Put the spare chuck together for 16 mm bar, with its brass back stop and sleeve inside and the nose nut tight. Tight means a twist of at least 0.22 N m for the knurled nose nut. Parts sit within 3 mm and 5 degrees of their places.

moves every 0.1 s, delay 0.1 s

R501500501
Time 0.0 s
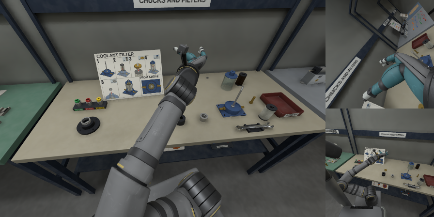C545 R524544369474488596595515528081t513490603i518589604m503590605e478572250

Rm500499500
Ri498500500m500484499
Ri496500500m500463488
Ri496500500m501453468
Ri497500500m502464463
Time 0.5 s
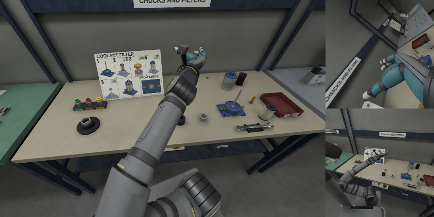C545 R524544369474488596595515528074t513490603i515589604m503562599e479572250

Rm501484473
hold
Rm500498494
Rm500499496
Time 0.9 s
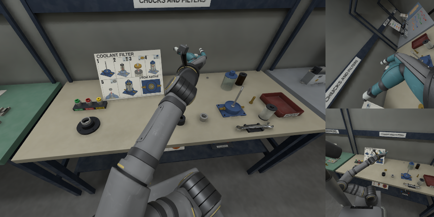C545 R524544369474488596595515528061t513490603i513589604m505537566e479572250

B499497499
B498490496
B496480492
B494470488
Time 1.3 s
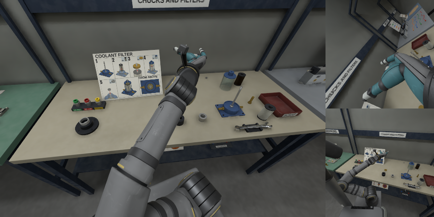C545 R525544369474488596595515528061t513489603i513589604m505536563e478572250

B492460485
B491452482
B489445479
B487439476
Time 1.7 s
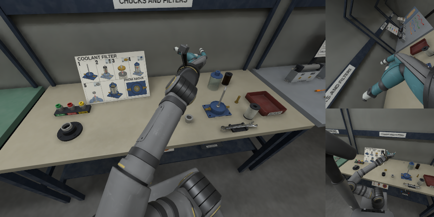C545 R525544369474488596595515528061t513489603i513589604m505536563e476572249

B486434474
B486431473
B485430472
B485430473
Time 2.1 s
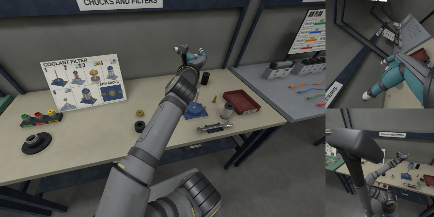C545 R525544369474488596595515528061t513489603i513589604m505536563e475572249

B486432474
B487436475
B488441476
B489446479
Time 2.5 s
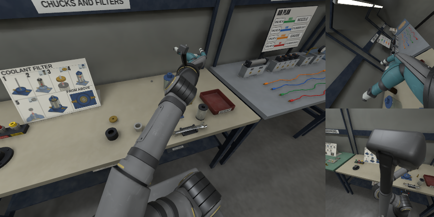C545 R524544369474488596595515528061t513489603i513589604m505536563e475572249

B490454482
B492463485
B495472489
B497482493
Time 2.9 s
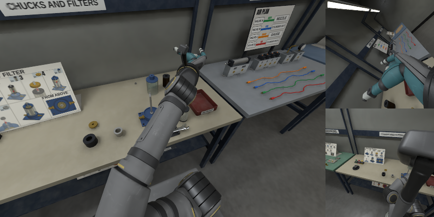C545 R524544369474488596595515528061t513489603i513589604m505536563e477572250

hold
hold
hold
hold
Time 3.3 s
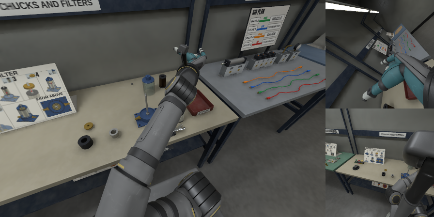C545 R524544369474488596595515528061t513489603i513589604m505536563e478572250

hold
R500500502
R498502504499499500500
R495505509497497500500
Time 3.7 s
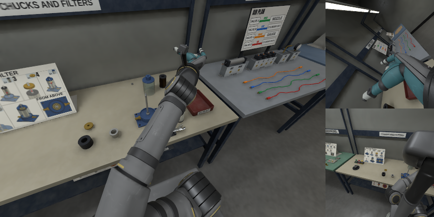C545 R524544369474488596595515528061t513489603i513589604m505536563e478572250

R490509515494494501500
R486511520491490501500
R482512524489487501500
R482509525488485500500e525473510
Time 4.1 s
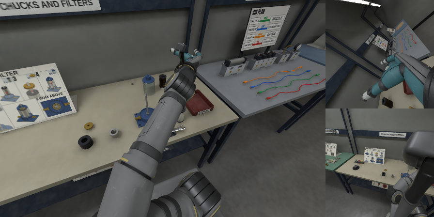C545 R521547373467494594593518533061t513489603i513589604m505536563e481569251

R483506525488482499500e529471513
R485502526489480498500
R487501527489477497500
R490501528490475496500
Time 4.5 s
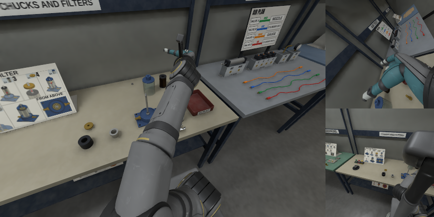C545 R515549381449506586585522548061t513489603i513589604m505536563e490560255

R495502529491473495500
R504502530494473494500
R514506532496473493500
R522513535498473491500
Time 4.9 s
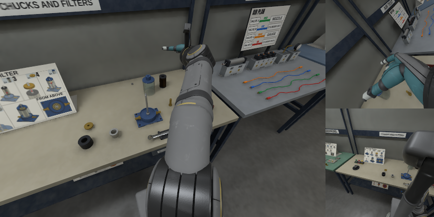C545 R513550390427518567569524569061t513489603i513589604m505536563e506550263

R527523537499473490500
R528534538501473489500
R529545538502474488500e551509561
R526555536504474488500e545517562
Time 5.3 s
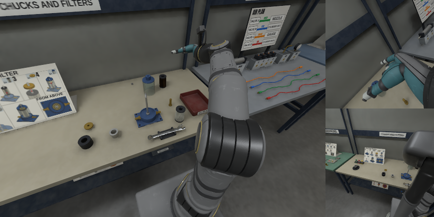C545 R520558400413528542547518586061t513489603i513589604m505536563e525546280

R522565534504475487500e538524563
R518573531504475487500e531530561
R513578526505476487500e526534557
R509580520505477488500e520537553
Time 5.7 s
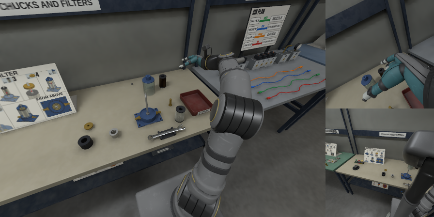C545 R528579410410539517523510597061t513489603i513589604m505536563e539553300

R505579514505478489500e515539547
R501576509505479490500e510539541
R499571505504480491500e507538535
R497563502504482492500e504534530
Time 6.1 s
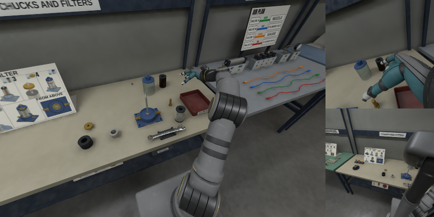C545 R530605414414550497498503600061t513489603i513589604m505536563e545565316

R496554500503485493500e502530524
R496544498503488494500e500524518
R497534498502491496500e500519513
R498522498501493497500
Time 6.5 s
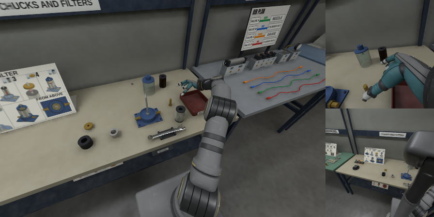C545 R529623414419557485482500598061t513489603i513589604m505536563e546576325

hold
R499505499
hold
hold
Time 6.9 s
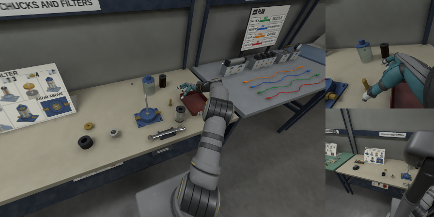C545 R528627413421559481477500597061t513489603i513589604m505536563e546579327

R500499500
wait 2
R492504498t500502500i500499500
R483509496t500507501i500493501
R473516494t500512501i500488501
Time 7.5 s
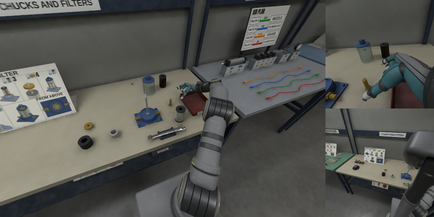C545 R527628413421559481477500597059t513491604i513588604m505536563e546579327

R468519493501501500500t500515501i500485501
R471521493t500513500i500486500
R479519495t500512500i500487500
R488516497500500500500t500513500i500488500
